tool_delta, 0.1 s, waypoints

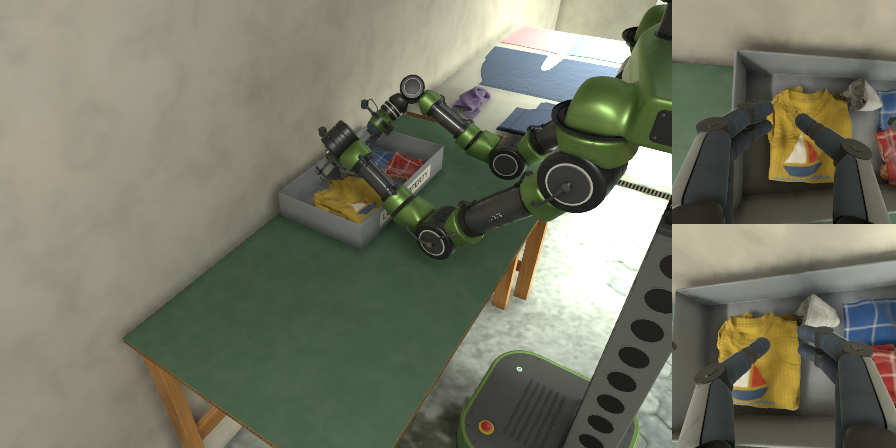R 44 829 1435, -50 82 26, 55 8 83, 30, tips 0 -24 145, 12 23 147, -12 23 147. L -58 828 1298, -39 83 41, 64 -7 76, 24, tips 0 21 145, 12 -20 146, -12 -20 146. Base. Camera 1004, -3 62 78, 100 4 0

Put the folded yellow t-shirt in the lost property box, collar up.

R510483527510504499494t500503500i500498499m500498499 L511504525490504500494t500498500i500501500m500501500 B500501500
